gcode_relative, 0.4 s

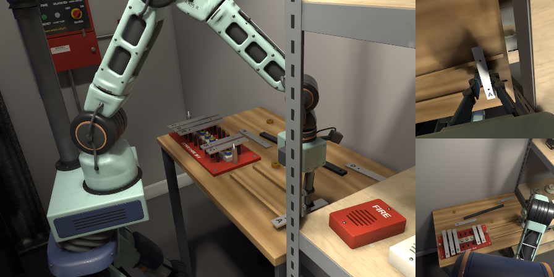R 450 -198 36, 0 0 -100, 21 -98 0, 24. Base. Camera 109 -840 577, 19 88 -44, 96 -25 -10

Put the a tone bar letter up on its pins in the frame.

G91 G1 X-4.7 Y20.9 Z62.1 A0.0 B0.0 C0.0 S14.3
